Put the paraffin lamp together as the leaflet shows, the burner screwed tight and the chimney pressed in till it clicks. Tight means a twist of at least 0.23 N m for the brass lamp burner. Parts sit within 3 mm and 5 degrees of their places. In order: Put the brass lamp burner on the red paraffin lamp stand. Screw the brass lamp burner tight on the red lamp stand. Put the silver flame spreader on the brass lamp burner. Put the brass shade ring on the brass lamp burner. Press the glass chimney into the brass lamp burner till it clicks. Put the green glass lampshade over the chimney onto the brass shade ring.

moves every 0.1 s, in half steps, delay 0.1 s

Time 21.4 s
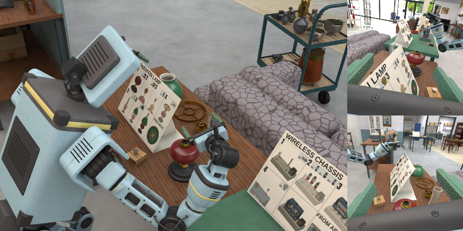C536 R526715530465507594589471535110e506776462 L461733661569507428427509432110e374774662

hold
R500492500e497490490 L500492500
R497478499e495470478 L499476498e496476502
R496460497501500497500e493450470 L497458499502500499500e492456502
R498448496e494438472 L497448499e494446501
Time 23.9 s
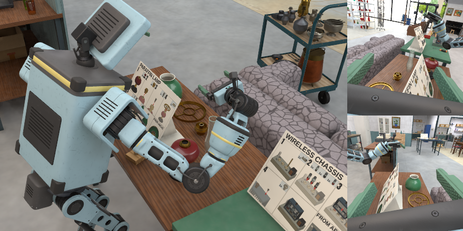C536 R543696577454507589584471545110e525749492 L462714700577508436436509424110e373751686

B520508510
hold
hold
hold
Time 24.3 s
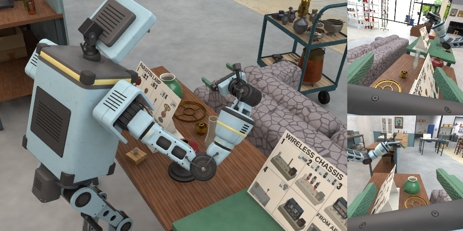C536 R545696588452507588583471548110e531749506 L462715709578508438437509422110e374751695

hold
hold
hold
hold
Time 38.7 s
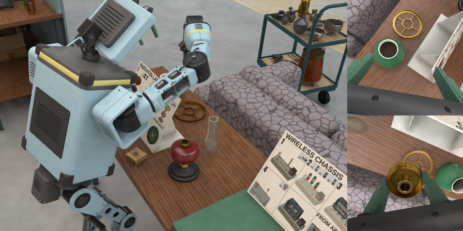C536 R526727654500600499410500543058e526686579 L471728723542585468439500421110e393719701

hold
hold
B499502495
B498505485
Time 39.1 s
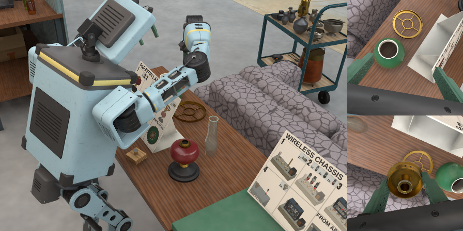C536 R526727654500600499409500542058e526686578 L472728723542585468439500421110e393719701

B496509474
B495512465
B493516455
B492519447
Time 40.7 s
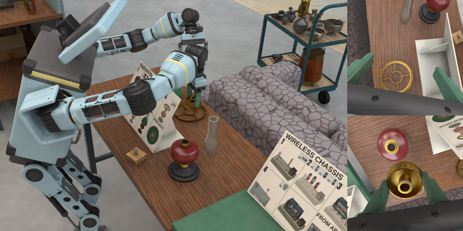C536 R523727578500600500462500592058e475686523 L530728665509585448402500483110e456719703

B494516455
B495512464
B496508474
B497505484
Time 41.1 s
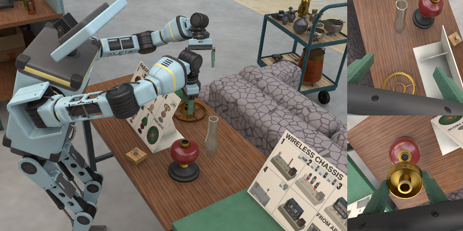C536 R518727566500600499474500597058e461686517 L535728652503585447400500495110e468719698

hold
hold
hold
hold
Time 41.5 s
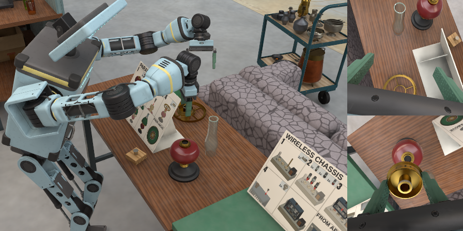C536 R517727564500600499476500597058e458686516 L536728650502585447400500497110e470719697

hold
R500502500
R499520503500492500500
R500544504500484500500
R503568505500480500500
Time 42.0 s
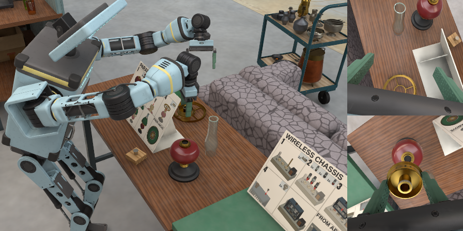C536 R517729564500600499473500596058e458687516 L536728650502585447400500497110e470719697

R502584508500476500500
R501590506500474500500
R501586506502476499500
R500572504502484499500
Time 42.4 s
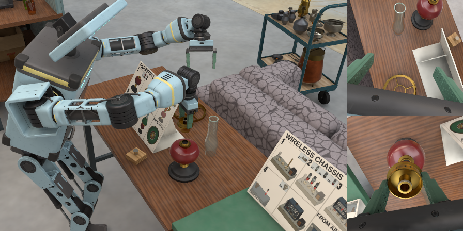C536 R517746565500600499457501590058e460696515 L536728650502585447400500497110e470719697

R499554503500492500500
R500528500
hold
R500498500
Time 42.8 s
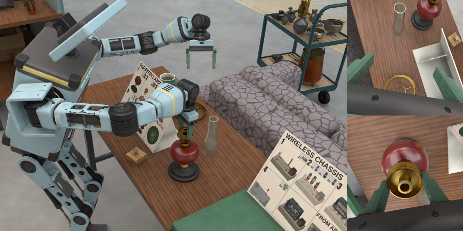C536 R517759566500600499450500586058e461703514 L536728650502585447400500497110e470719697

hold
hold
R500504500
R502508499
R502510499
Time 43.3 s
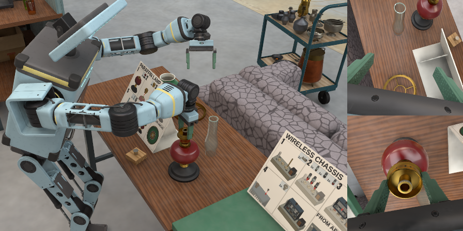C536 R517759566500600499450501586058e461703514 L536728650502585447400500497110e470719697

R500510500
R498512501
R500508500
R500506500
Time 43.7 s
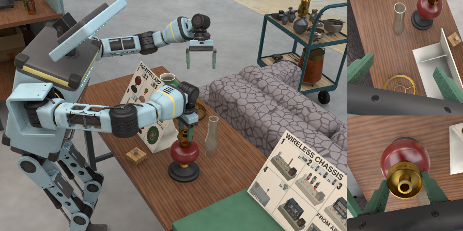C536 R518762566500600499450501586058e461704514 L536728650502585447400500497110e470719697

R500504500
R500508500501500502500
R500510500
R500500500500500500500
hold
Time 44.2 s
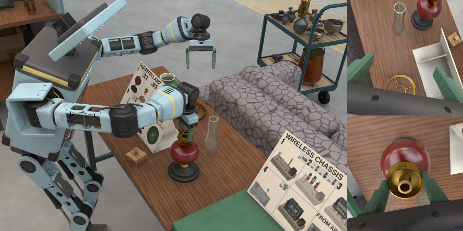C536 R518762566500600499450501586058e461704514 L535728650502585447400500497110e470719697

hold
hold
hold
hold
R500500500500548500500
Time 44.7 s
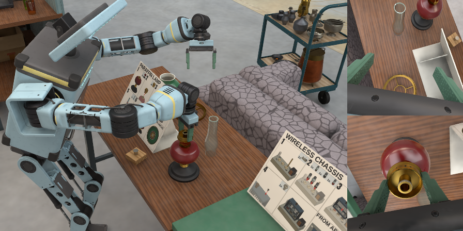C536 R518762566500600499450501586058e461704514 L536728650502585447400500497110e470719697

R500500500500598500500
R501502502500614500500
R501502502498616501500
R501502502497618499500
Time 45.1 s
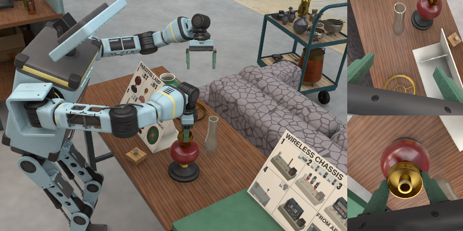C536 R518762566500600500495500600058e461704514 L536728650502585447400500497110e470719697

R501502502497618499500e499488503
R500502500497616499500
R500502500496616500500
R501502502496616502500
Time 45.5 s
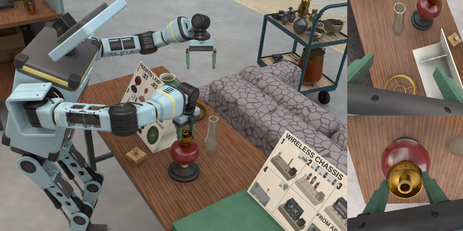C536 R518762566500600500582500558058e461702514 L536728650502585447400500497110e470719697

R501502502498616501500
R501502502498616501500
R501502502498616501500e501490506
R501502502498616501500
